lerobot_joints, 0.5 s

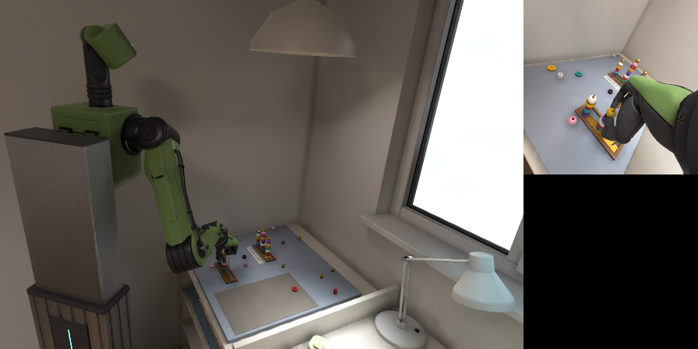R joints -32 27 112 -42 48, 328 -294 853, 11 11 -99, 91 -40 6, 9, tips 18 29 106, 18 62 108, 7 44 66, -10 42 59. Torso joints 854. Base. Camera -731 -674 1624, 92 22 -33, 25 -97 7
{"j1.pos": -31.6, "j2.pos": 26.5, "j3.pos": 111.6, "j4.pos": -41.9, "j5.pos": 48.1, "grip.pos": 9, "thumb_x.pos": 17.7, "thumb_y.pos": 29.0, "thumb_z.pos": 106.3, "index_x.pos": 17.7, "index_y.pos": 62.2, "index_z.pos": 108.4, "middle_x.pos": 6.7, "middle_y.pos": 43.7, "middle_z.pos": 66.2, "ring_x.pos": -9.7, "ring_y.pos": 42.2, "ring_z.pos": 59.0, "t1.pos": 854.4, "forward.pos": 0.0, "left.pos": 0.0, "turn_left.pos": 0.0}

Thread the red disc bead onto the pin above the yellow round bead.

{"j1.pos": -33.7, "j2.pos": 35.6, "j3.pos": 121.4, "j4.pos": -51.9, "j5.pos": 59.3, "grip.pos": 22, "thumb_x.pos": 16.6, "thumb_y.pos": 21.7, "thumb_z.pos": 106.6, "index_x.pos": 16.7, "index_y.pos": 71.9, "index_z.pos": 108.1, "middle_x.pos": 6.7, "middle_y.pos": 43.6, "middle_z.pos": 72.7, "ring_x.pos": -9.7, "ring_y.pos": 41.1, "ring_z.pos": 64.3, "t1.pos": 854.3, "forward.pos": 0.0, "left.pos": 0.0, "turn_left.pos": 0.0}
